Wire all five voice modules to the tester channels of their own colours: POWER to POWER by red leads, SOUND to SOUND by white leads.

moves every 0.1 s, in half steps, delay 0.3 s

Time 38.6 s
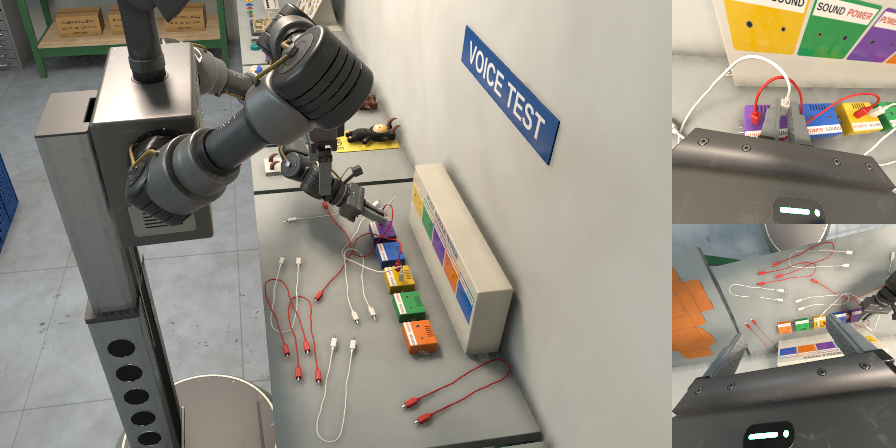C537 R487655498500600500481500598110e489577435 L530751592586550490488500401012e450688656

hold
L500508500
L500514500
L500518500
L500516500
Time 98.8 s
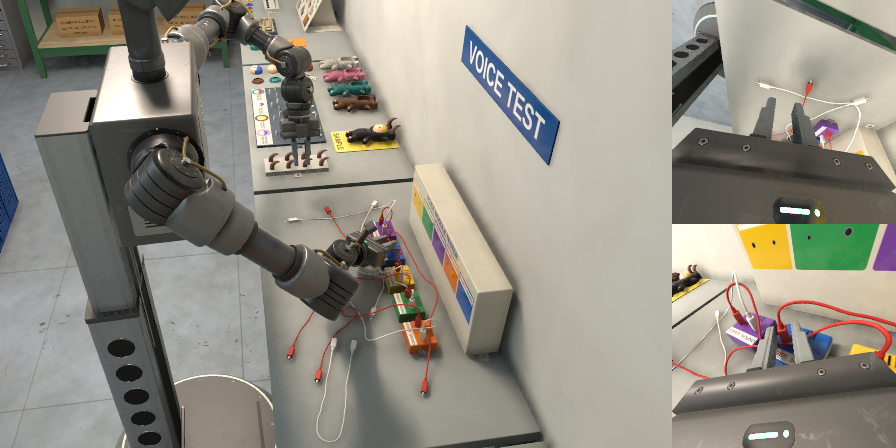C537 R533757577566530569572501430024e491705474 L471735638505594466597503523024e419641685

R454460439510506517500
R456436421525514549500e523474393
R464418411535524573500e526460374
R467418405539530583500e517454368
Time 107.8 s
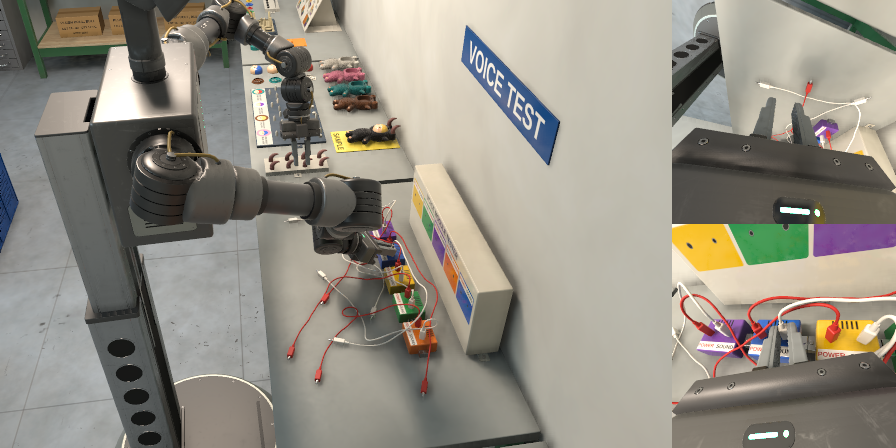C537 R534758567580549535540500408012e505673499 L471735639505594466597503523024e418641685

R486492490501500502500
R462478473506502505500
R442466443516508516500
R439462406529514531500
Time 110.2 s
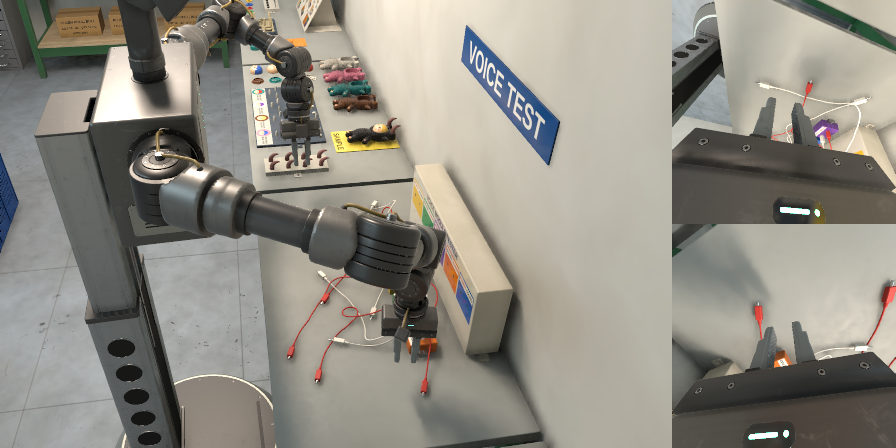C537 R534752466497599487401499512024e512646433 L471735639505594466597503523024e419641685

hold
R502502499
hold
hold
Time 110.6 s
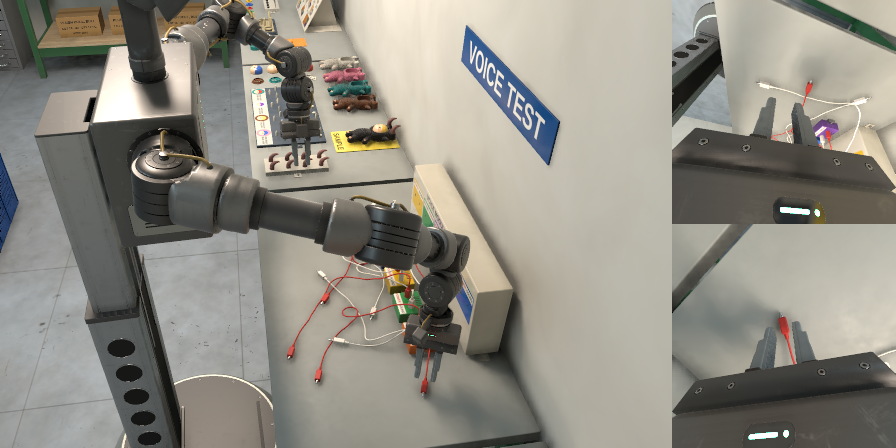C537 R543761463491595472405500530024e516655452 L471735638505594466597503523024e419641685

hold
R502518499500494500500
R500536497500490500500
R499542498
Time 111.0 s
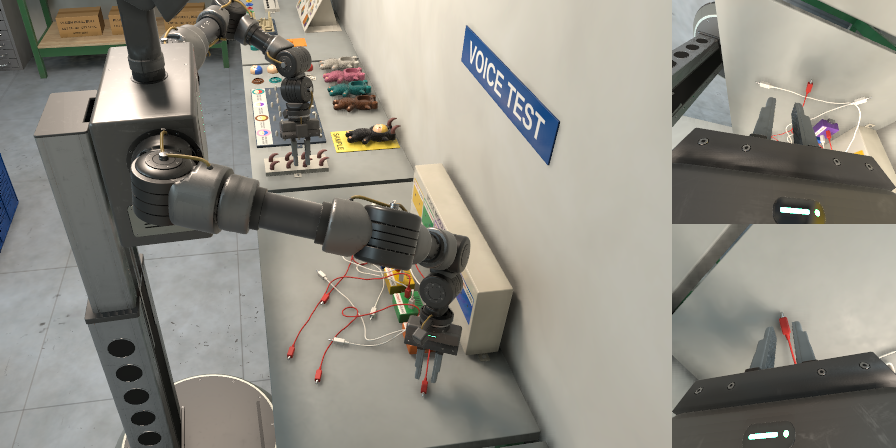C537 R543761463491595471405500531024e516656452 L471735638505594466597503522024e419641685

R499532498500496500476
R500518500
hold
hold
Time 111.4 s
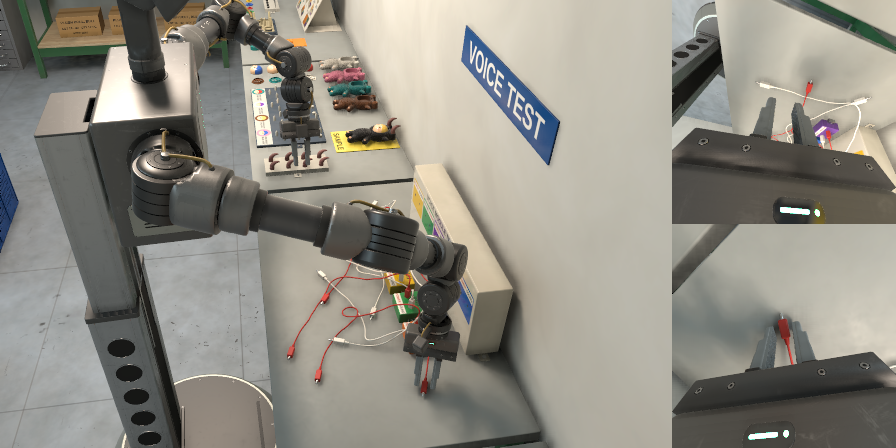C537 R543767463492595470404500527024e515659454 L471735638505594466597503523024e419641685

R498494501
R491468501
R481434504502498499500
R461406511507484503500e504420440
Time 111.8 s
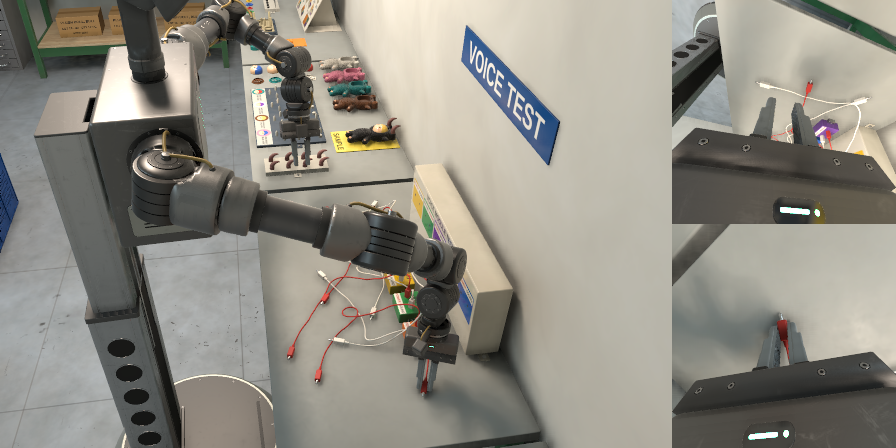C537 R543769463492595470403500526012e515661455 L471735638505594466597503523024e419641685

R444394518512468504500e500404434
R435392529518450504500e491404428
R435398539522434504500 Le503494500
R440408554524418503500
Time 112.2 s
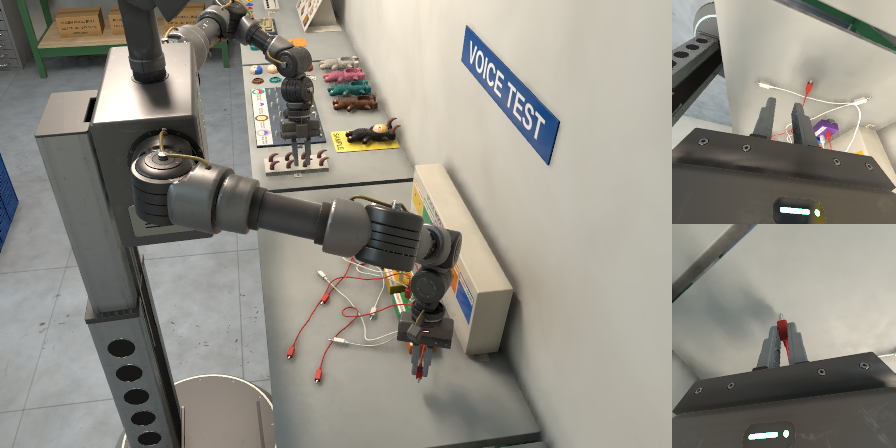C537 R538755465494596473402499519012e516652448 L471735638505594466597503522024e419641685

R452418564526410499500
R475442572525404494500
R499460574522402489500
R527482579519402482500
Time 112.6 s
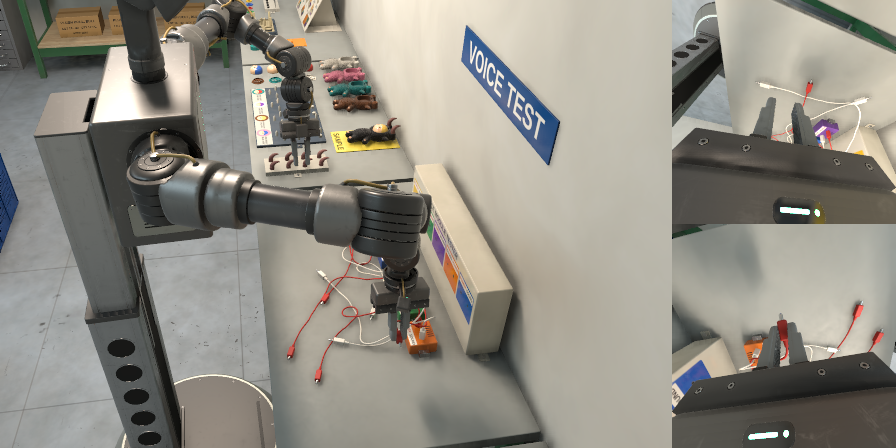C537 R526736473503599486404499473012e513635435 L471735638505594466597503523024e419640685

R551500579517406478500e502508503
R576518576514410475500e506522513
R596528569512416472500e508530514
R603536559508426470500e508538519
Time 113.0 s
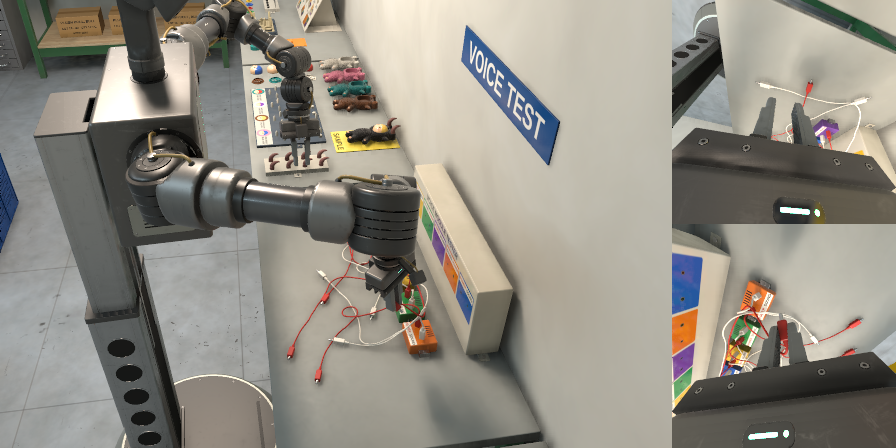C537 R527729488514599506441514420012e511630431 L471735638505594466597503522024e419640685

R601536546505438472500e510538525
R586534532502456479500e508532526
R568524520502472486500
R539516509501486492500
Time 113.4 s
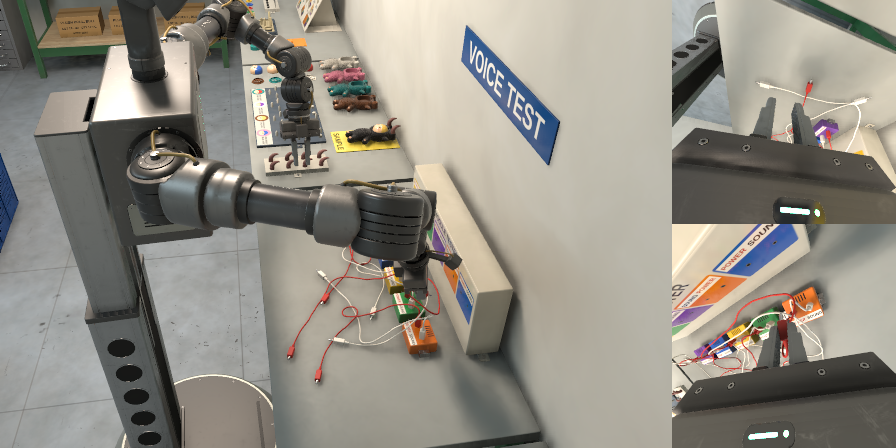C537 R545735501523594523495525403012e513635434 L471735638505594466597503522024e419640685

hold
hold
hold
hold
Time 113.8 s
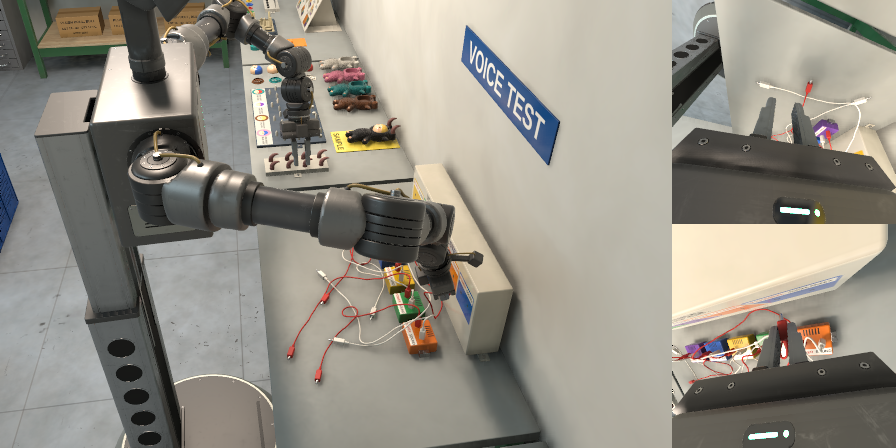C537 R557739505527592529515526404012e514640439 L471735638505594466597503523024e419640685

R507500500
R516500501
R518500502
R517500503
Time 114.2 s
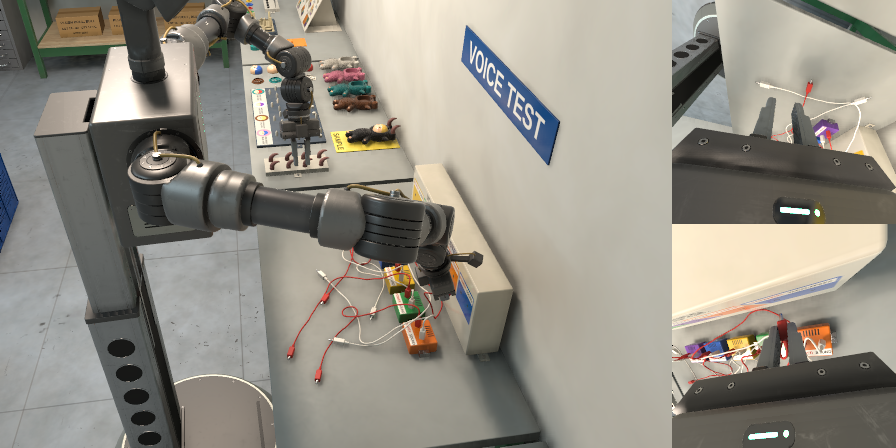C537 R557739505527592529515526404012e514640439 L471735638505594466597503523024e419640685

R514500502
R516500501
R518500502
R524498503
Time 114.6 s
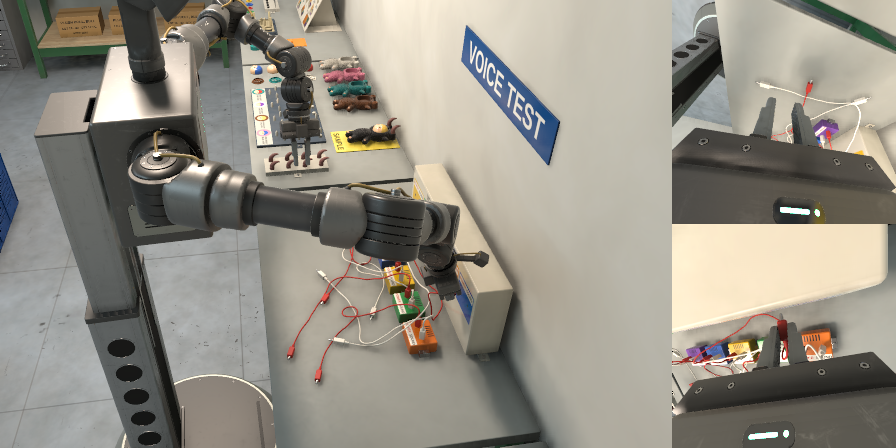C537 R560739505527592529514526404012e515641440 L471735638505594466597503523024e419640685

R533498506
R539500507
R535504505
R532504504
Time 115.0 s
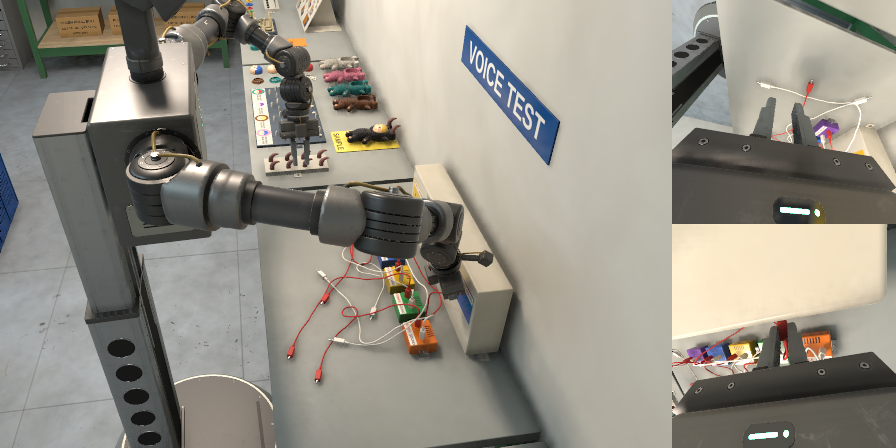C537 R562739506525592529515526405012e515641442 L471735638505594466597503522024e419640685

R518504502
R507504500
R504504499
hold
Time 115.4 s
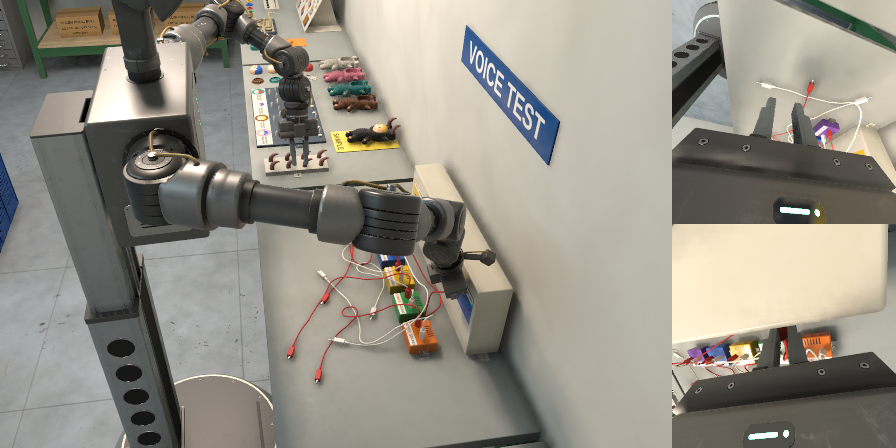C537 R562739506525593528515525404012e515641444 L470735638505594466597503522024e419640685

R506502501
hold
hold
R493502500
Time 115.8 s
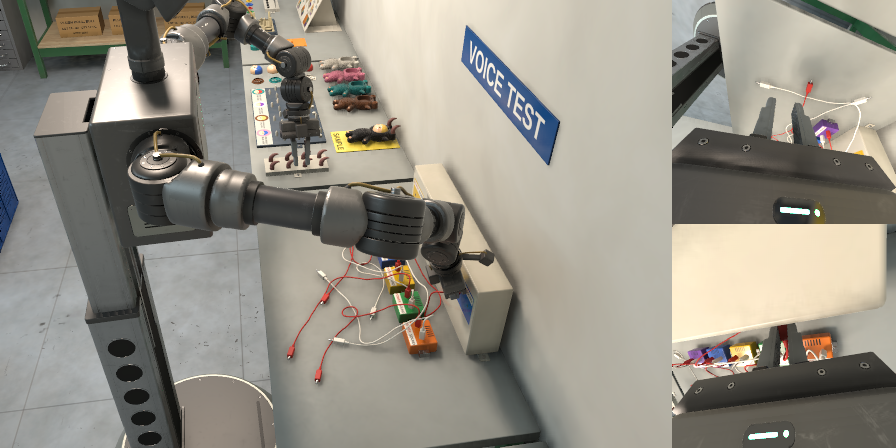C537 R562739506527592529515526404012e515641442 L471735638505594466597503523024e419640685

R480502497
R468502496
R461502493
R476498497
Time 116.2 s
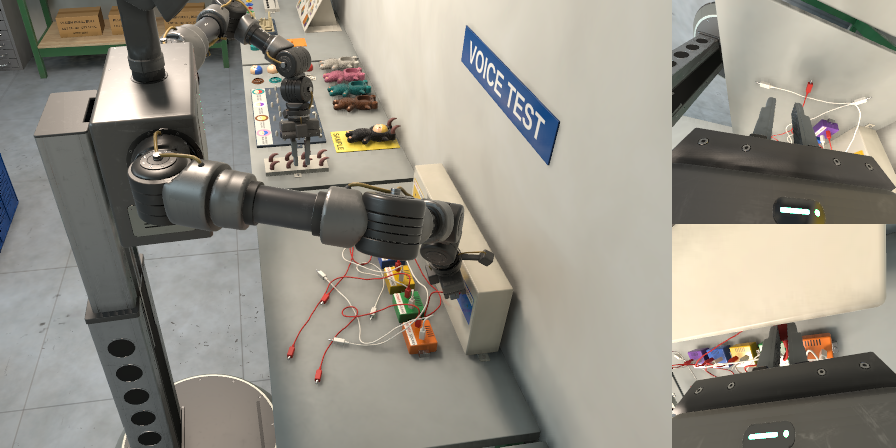C537 R562739506528592529514526404012e515641442 L471735638505594466597503523024e419640685

hold
hold
hold
hold
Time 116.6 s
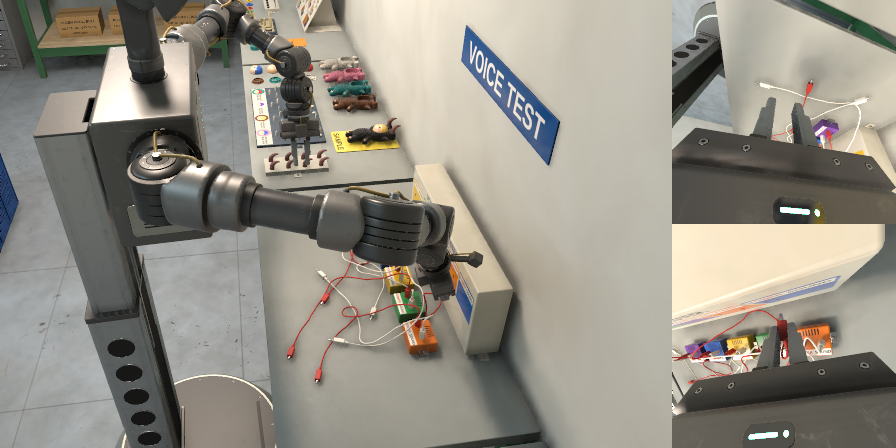C537 R556739505527592529514526404012e514641438 L471735638505594466597503523024e419640685

R507500500502502496500
R514502500503504490500
R518504502e502500506
R517502503e502498506
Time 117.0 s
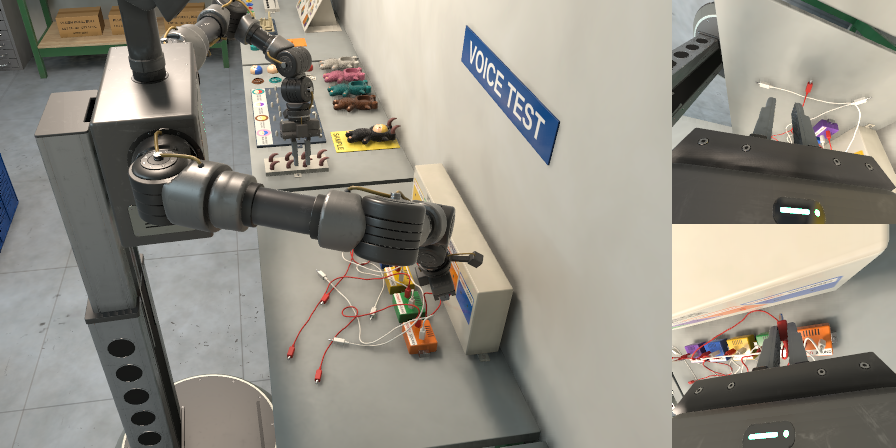C537 R557739505527592529514526404012e514641438 L471735638505594466597503523024e419640685

R517500503e504496512
R516500501e503502510
R517498503
R520498503
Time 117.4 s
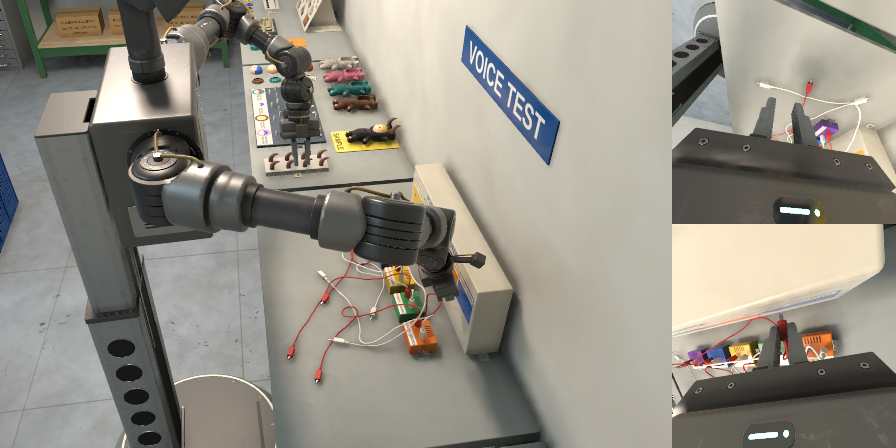C537 R560740505531590529514526405012e514641439 L471735638505594466597503523024e419640685

R527500503500500497500
R535502505
R540504504
R542504504
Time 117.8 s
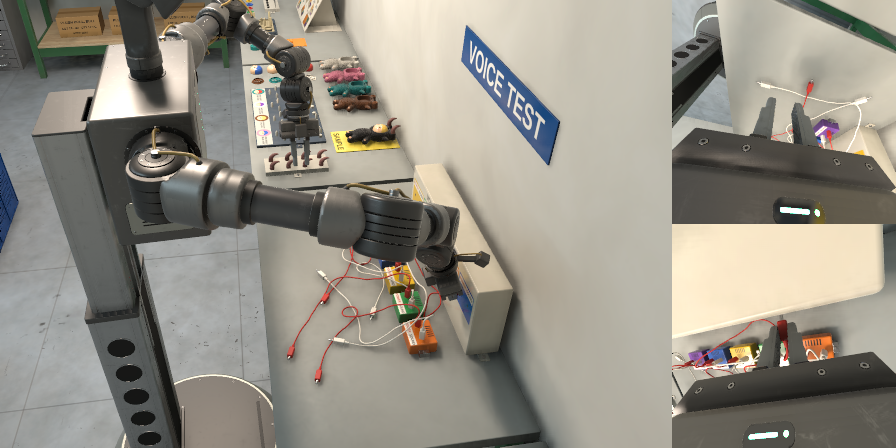C537 R561739506530591529514526405012e515641441 L471735638505594466597503522024e419639685

hold
R540504504
R523504501
R503504498
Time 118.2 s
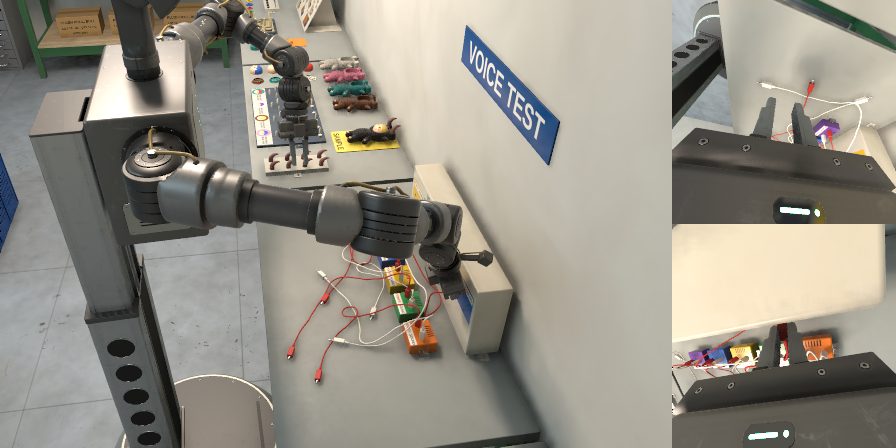C537 R562739506528591529515526405012e515642443 L470734638505594466597503522024e419639685

R500504497
R500504500
hold
hold
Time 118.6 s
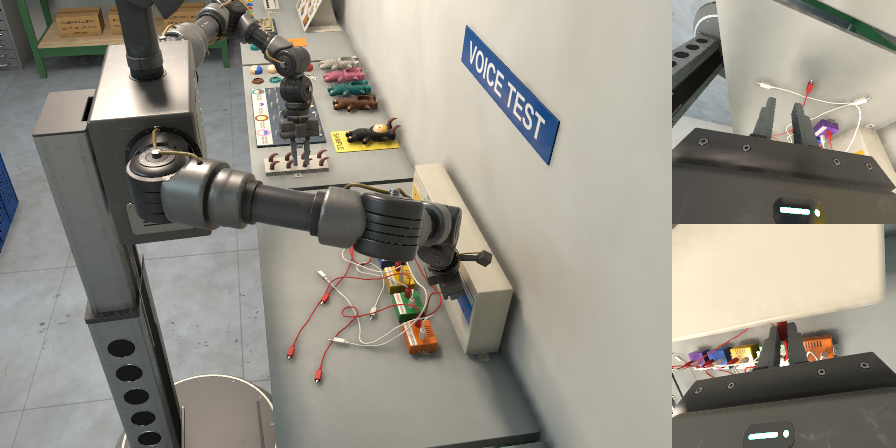C537 R562739506531590529515526405012e515641441 L471735639505594466597503523024e419639685

hold
R507502500
R513500501
R518500502
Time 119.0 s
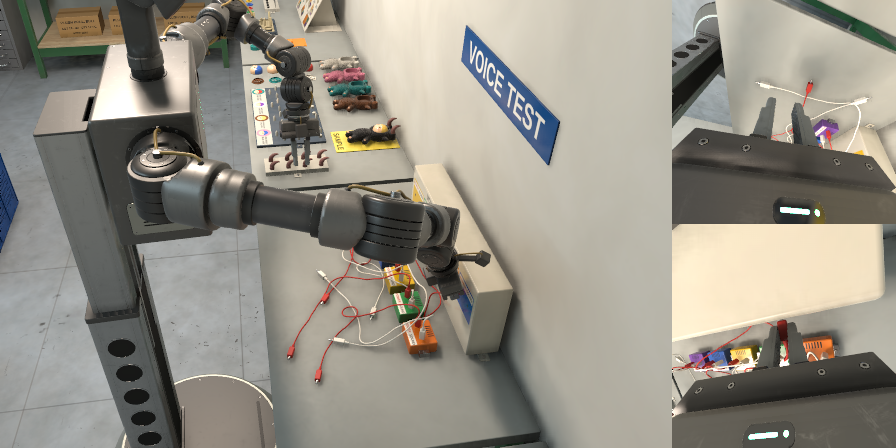C537 R562739506532590529514526405012e515642440 L471735638505594466597503523024e419639685

R526500502
hold
hold
R526502502
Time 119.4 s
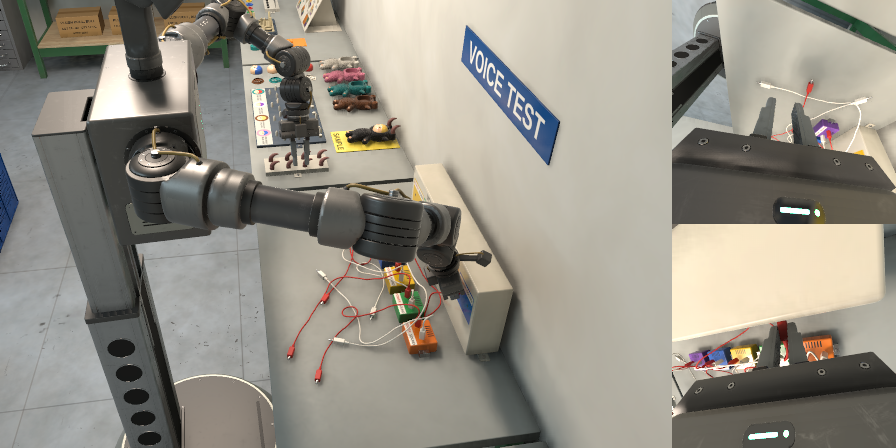C537 R562739506530591529514526405012e515642441 L471735638505594466597503522024e419639685

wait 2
R534502503
R541502506
R548502505
R553502506
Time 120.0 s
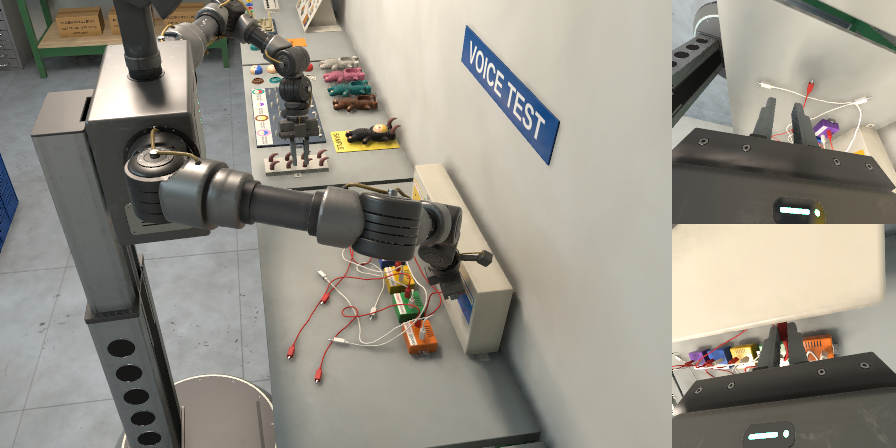C537 R562739506529591529515526405012e515642442 L470735638505594466597503522024e419639685

R555502505
hold
hold
hold
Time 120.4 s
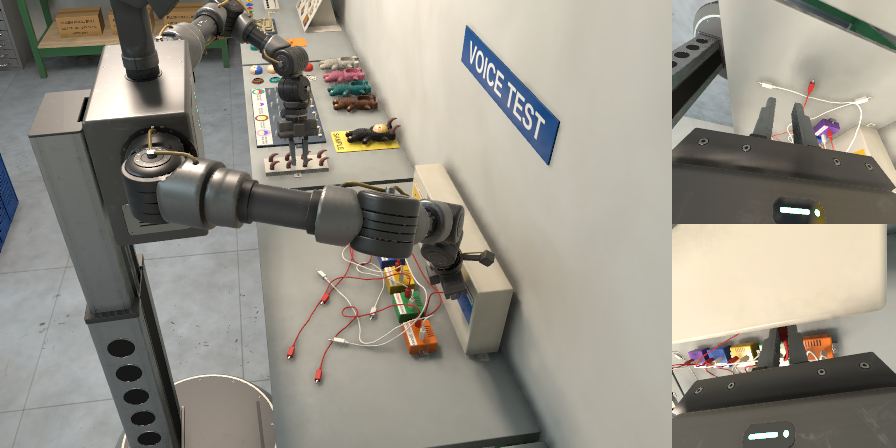C537 R563739506527592529515526405013e515642443 L470734638505594466597503522024e419639685

hold
R527500503
R516500501
R506500501
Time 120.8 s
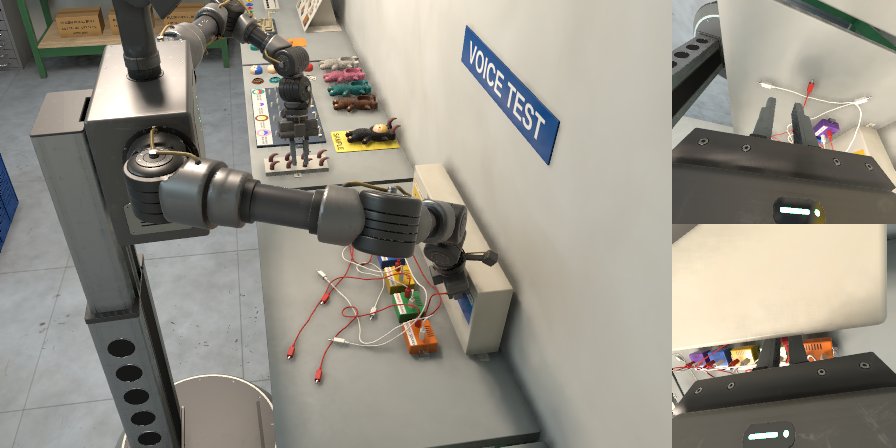C537 R564739506528592529514526405012e516642444 L470734638505594466597503522024e419639685

R499500498
R494500499
R492500499
hold
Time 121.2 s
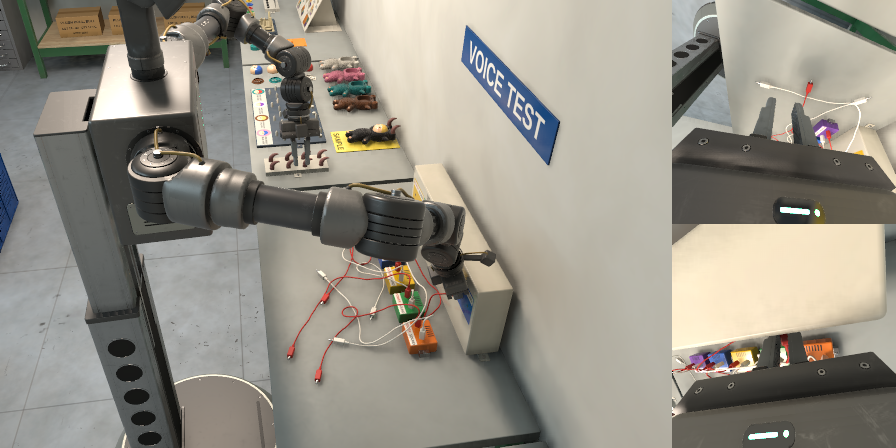C537 R564739506530591529514526404012e515642442 L471735638505594466597503523024e419639685

R490500497 L499500498
hold
hold
R492500499 L497498500
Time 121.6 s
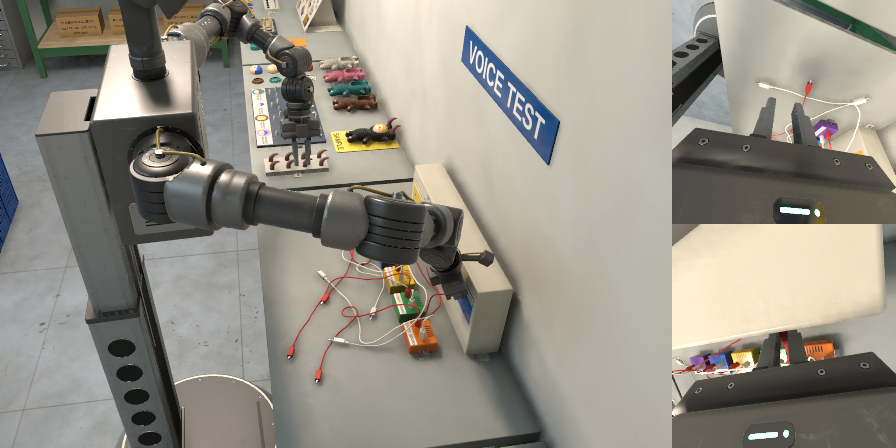C537 R564739506532590529514526405012e515642441 L472735639505594466597503523024e419639685

hold
R490500497
R490500497500500503512
hold
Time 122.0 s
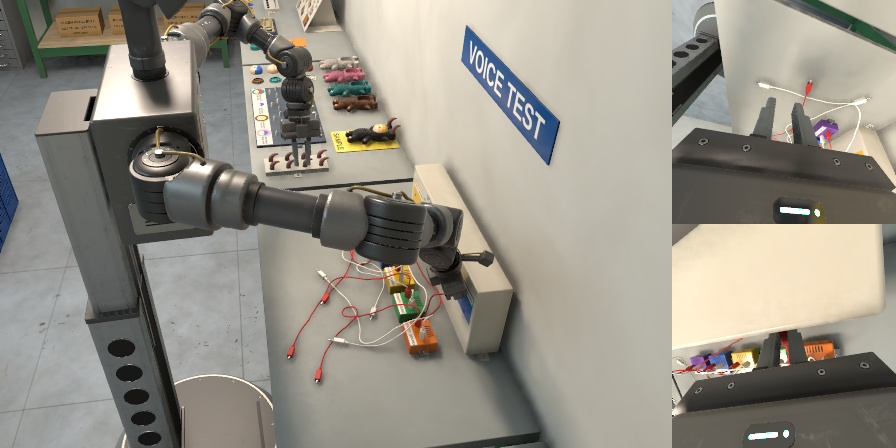C537 R564739506532590530514526405012e515642441 L472735638505594466597503523024e419639685

hold
hold
hold
hold
R494484495
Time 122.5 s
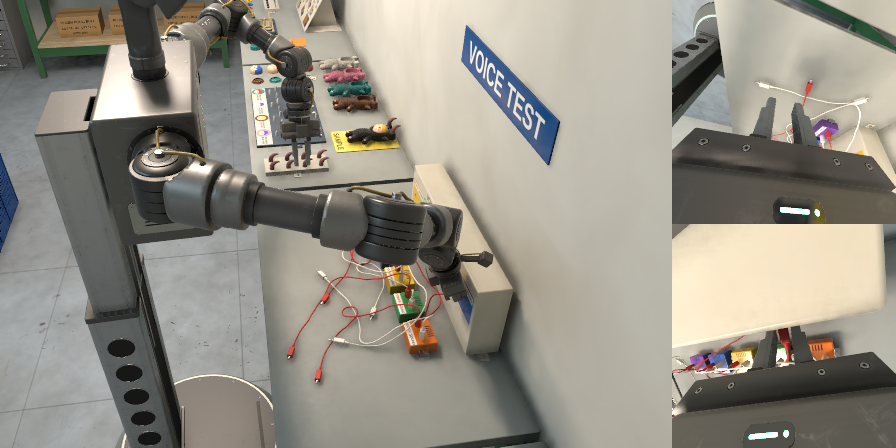C537 R564739506532590529514526405024e515642440 L471735638505594466597503522024e419639685

R480454485501504502500
R466442480506522513500
R455456481512552531500e493470476 Le500498500
R446478487517578544500e496488488 Le500498500
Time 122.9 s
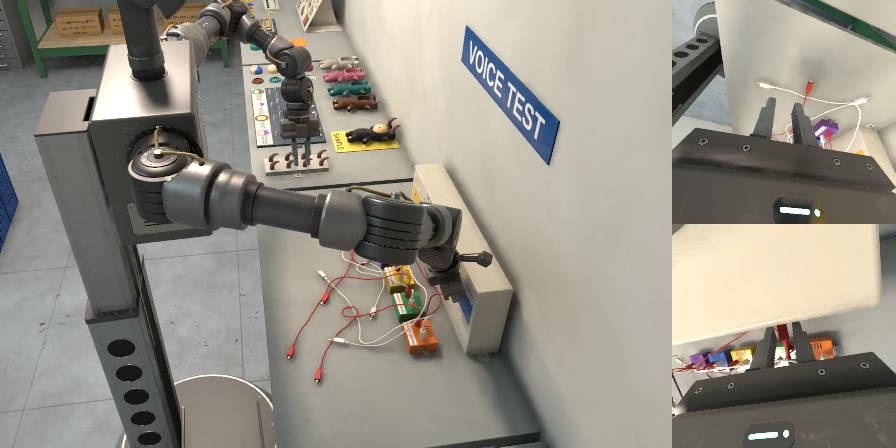C537 R563739505531590529514526404024e515642440 L471735638505594466597503522024e419639685

R443494492517588549500e496502491 Le500500500
R438506492513590550500
R434510493510592549500
R433512491506592547500
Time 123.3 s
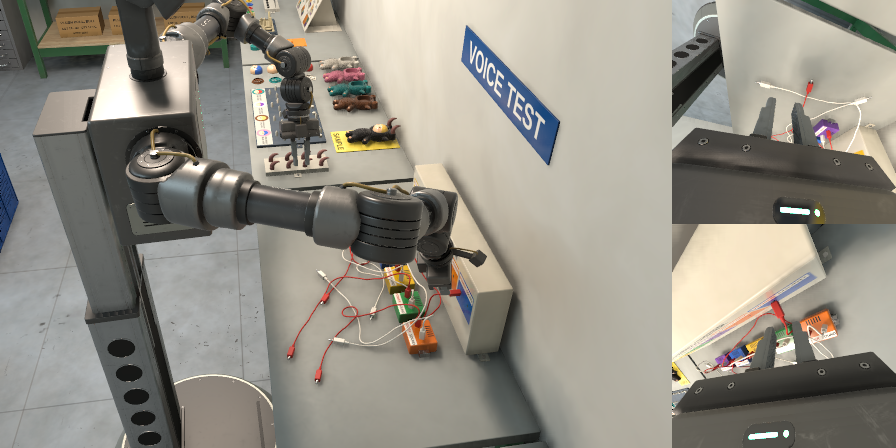C537 R556730502526592528488532406024e513636434 L471735638505594466597503523024e419639685

R428518492504594547500
R430522491498592546500e500526500
R429526494495592545500e501524504
R429528494491594543500
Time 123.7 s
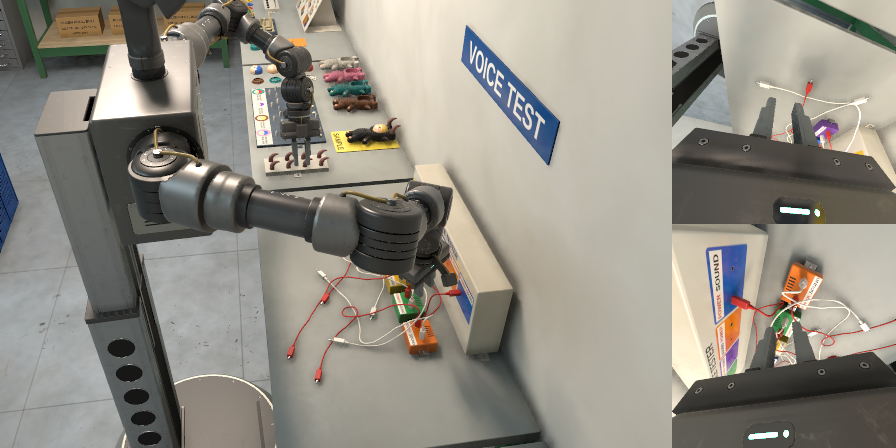C537 R542731501509597524422522442024e512640432 L471735638505594466597503522024e419639685

R429528494488594542500
R428536492484592540500
R431536493480592541500
R432540494477592541500e498542511
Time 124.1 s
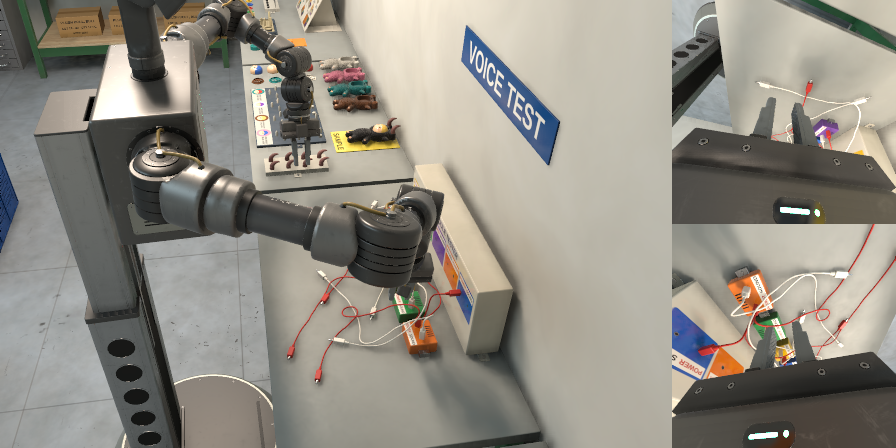C537 R530735499496598521400497493024e512645432 L471735638505594466597503523024e419639685

R435542495473590538500e496538508
R438544495469590536500
R440546496465590537500
R448548495464586535500
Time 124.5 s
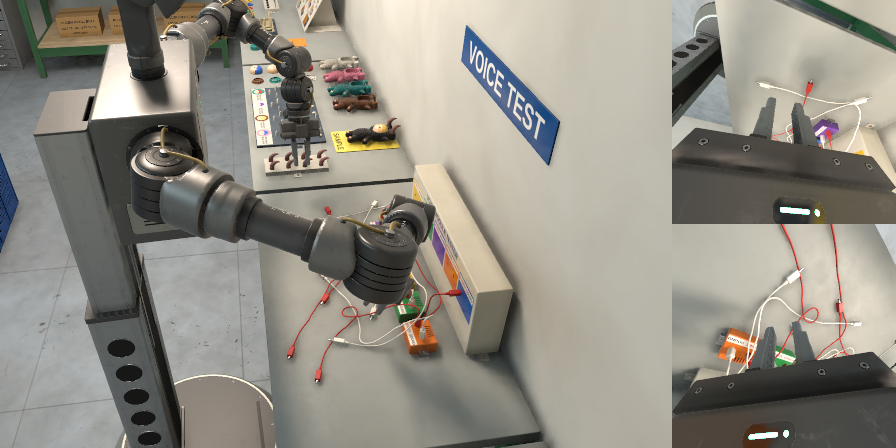C537 R514743498479596517426473561024e511654433 L471735638505594466597503523024e419639685

R455550495463582534500
R465548495465570527500
R476542497471554521500
R487530499482534513500
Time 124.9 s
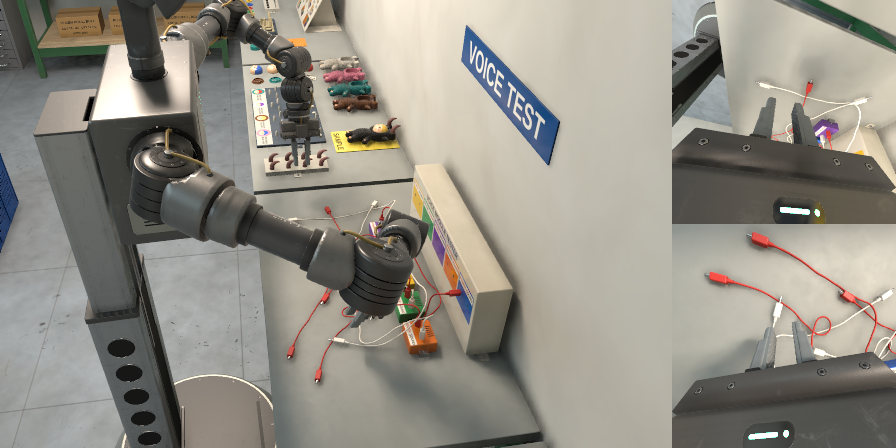C537 R503752497464592513482479596024e510663436 L471735638505594466597503523024e419639685

R494514499
R497504500498504501500
R500500500
hold
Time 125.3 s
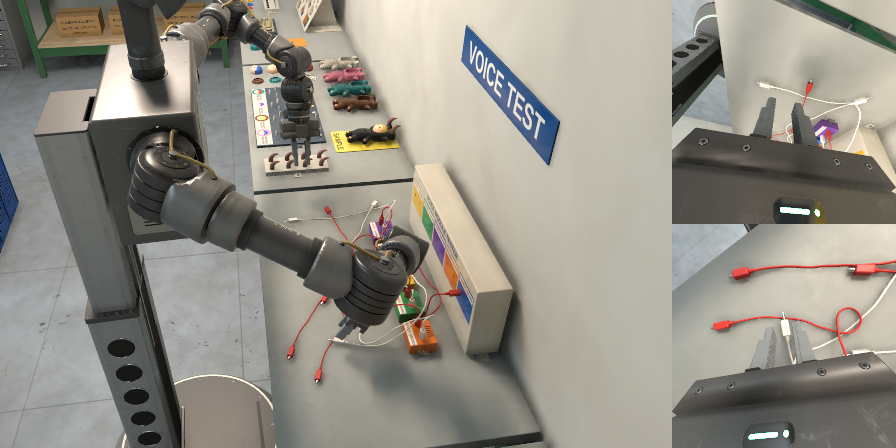C537 R498760496455588511522499598024e508671439 L471735638505594466597503523024e419639685

R500502500
R500518500
R500534500499498498500
R500538500
R500532500
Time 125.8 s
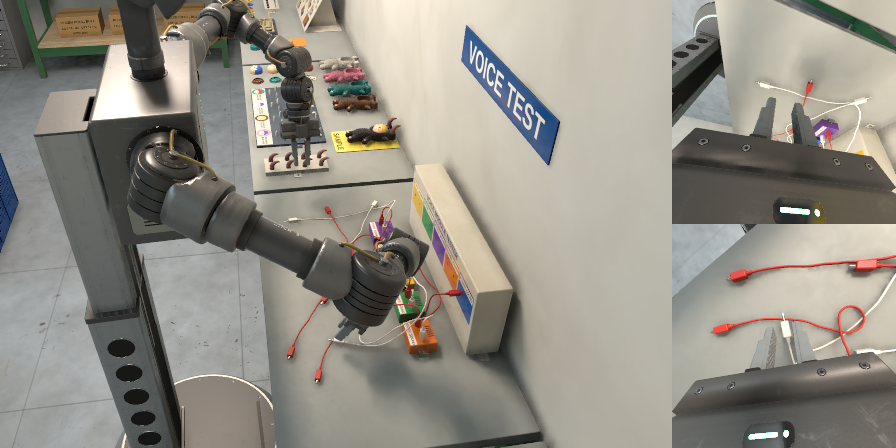C537 R497761496454588511524500597024e508672439 L471735638505594466597503523024e419639685

R500518500
hold
R500500500
R500500500500500500476
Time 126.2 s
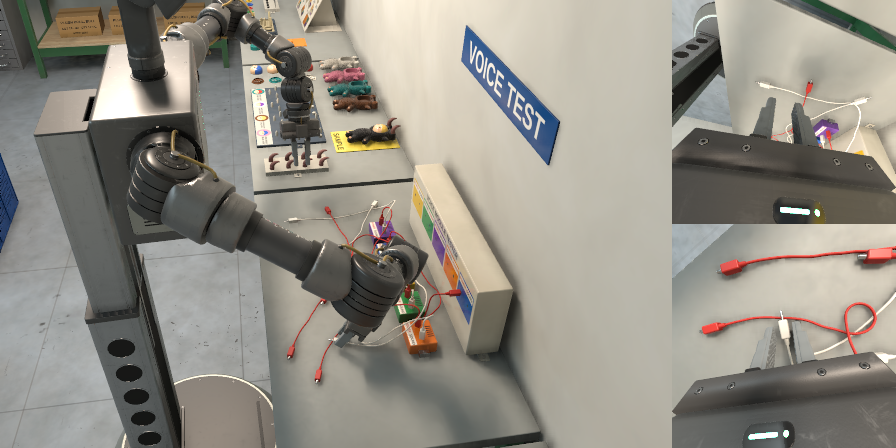C537 R497768496455589510523500597024e507675442 L471735638505594466597503523024e419639685

hold
hold
hold
hold
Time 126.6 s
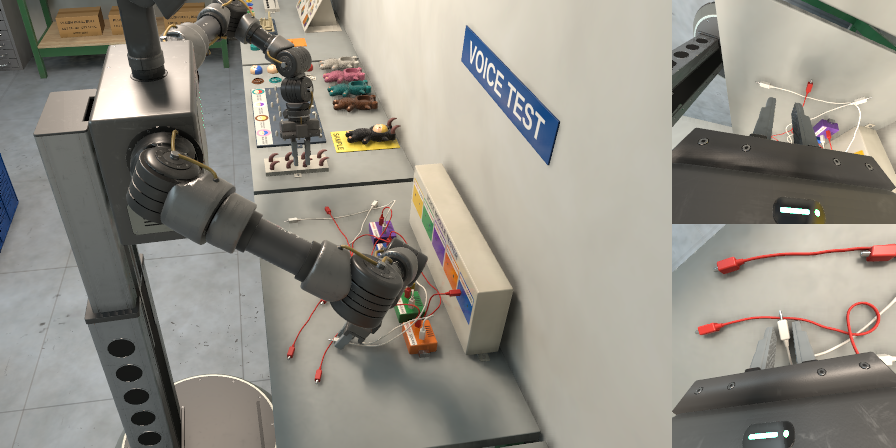C537 R497769496455589510523500597024e507676442 L471735638505594466597503523024e419639685

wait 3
R507464500502498499500e509472489
R516430498507490495500e515450480
R532412497518462485500
R541418496532434472500
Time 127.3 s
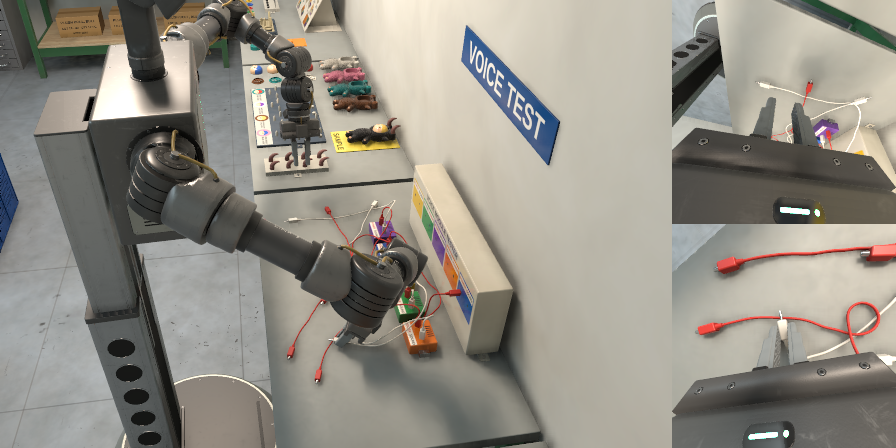C537 R497769496455589510523500597012e507676442 L471735638505594466597503523024e419639685

R549430497536416465500
R551444496535412463500
R554456496531408464500
R555460495527406462500e506446484
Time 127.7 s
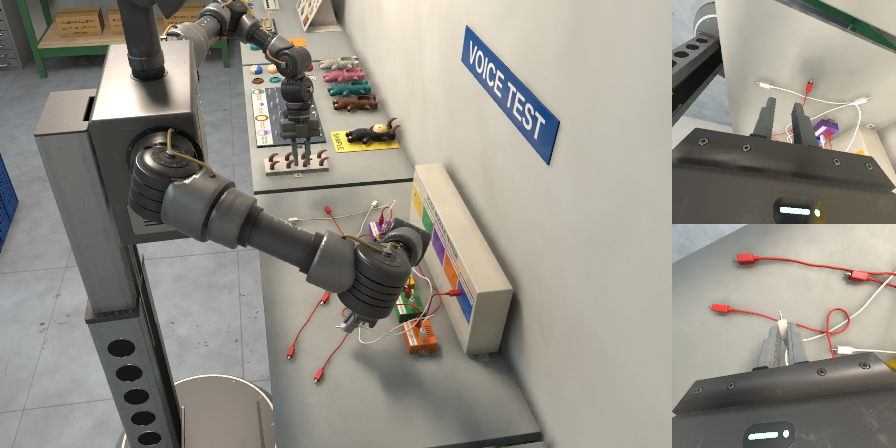C537 R503754496461592511499488599012e510665437 L471735638505594466597503523024e419639685

R557466497521408461500
R558472496518406460500
R558478496512406462500
R558480496508406460500
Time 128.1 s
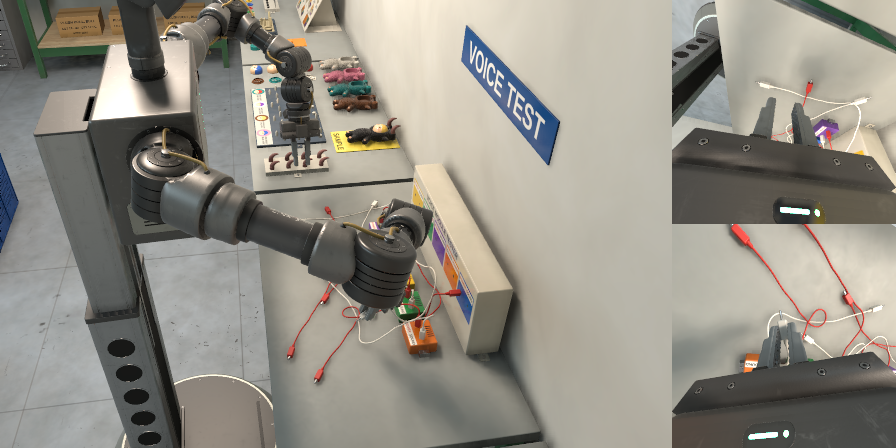C537 R512745495476596513445476580012e511654433 L471735638505594466597503522024e419639685

R558484496504404460500e501470494
R558486498501404460500e500472493
R559488497496404459500e500478497
R557492497493406459500e499480496
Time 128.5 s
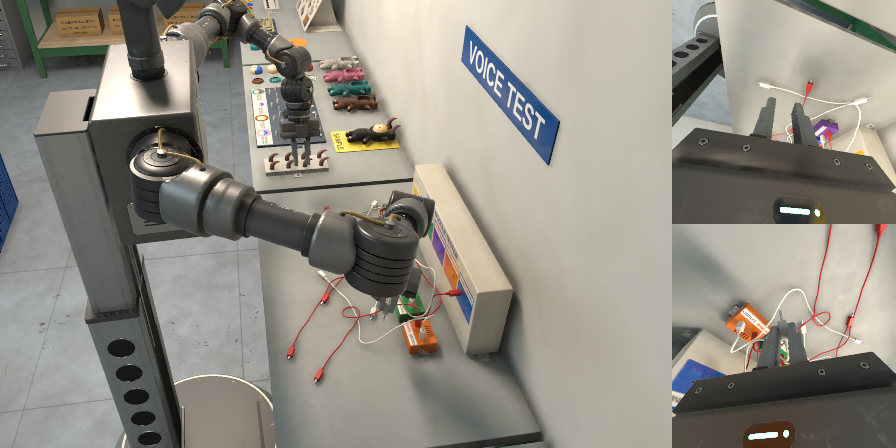C537 R525739494496599514402494519012e511647431 L471735638505594466597503523024e419639685

R558494496487406458500
R557496497484406457500
R555498498480408458500
R555502498474410457500
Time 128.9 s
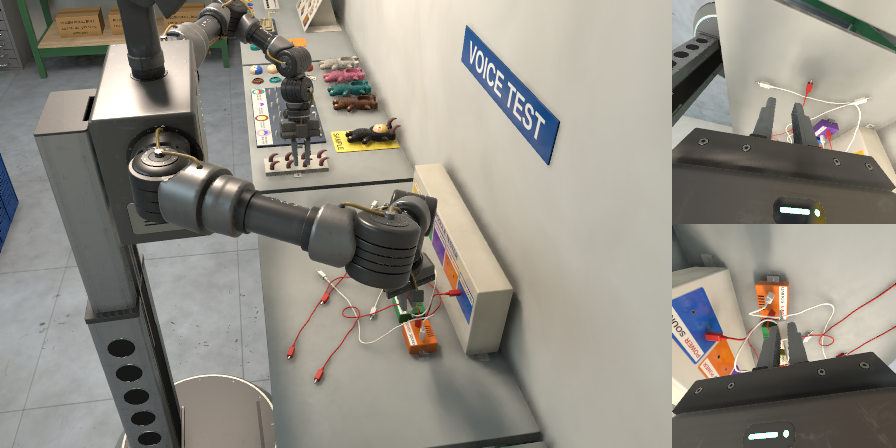C537 R536737494514598516412519456012e511643430 L471735638505594466597503523024e419639685

R552504500471414459500
R547506501471422462500e504494509
R543508502475436469500
R537510501481454477500
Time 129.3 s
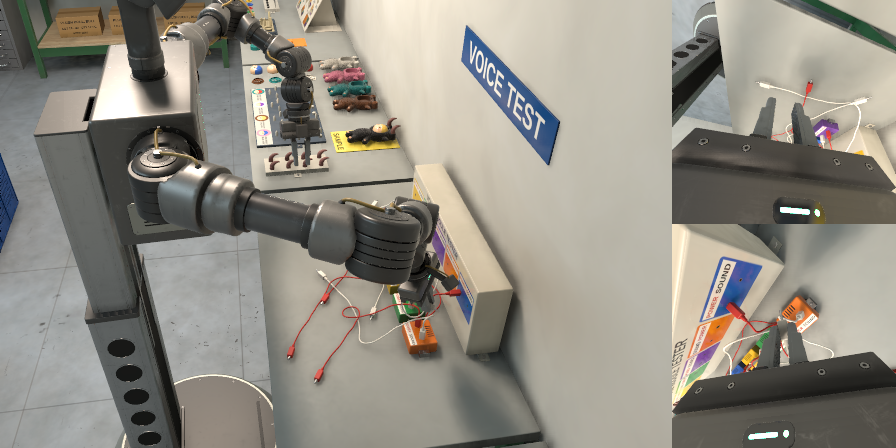C537 R547737493531593517463529411012e511641430 L471735638505594466597503523024e419639685

R523508501491476487500
hold
hold
hold
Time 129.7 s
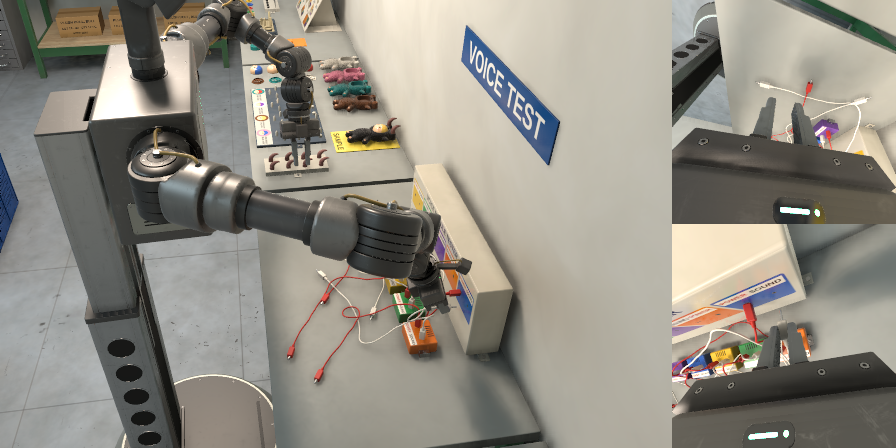C537 R556738494543589518511515402012e512641431 L471735638505594466597503523024e419639685

R506498501
R516498501
R520498503
R517498503
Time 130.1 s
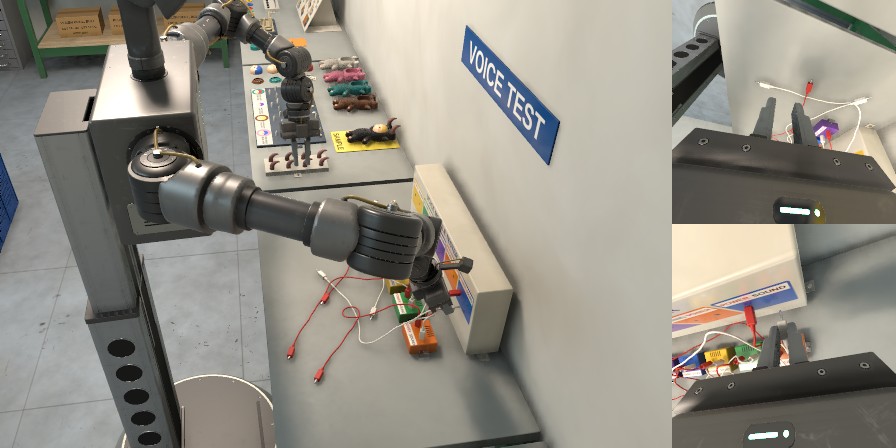C537 R557739494544588519515513402012e512641431 L471735638505594466597503523024e419639685

R514498502
R514500502
R520500503
R525500504
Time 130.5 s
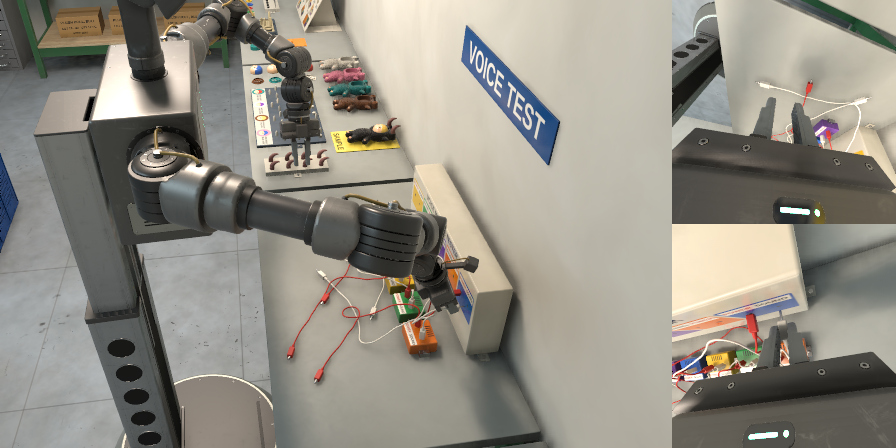C537 R560738494544588519515513402012e512641433 L471735638505594466597503523024e419639685

R531498502
R534496503
R540496504
R545498505
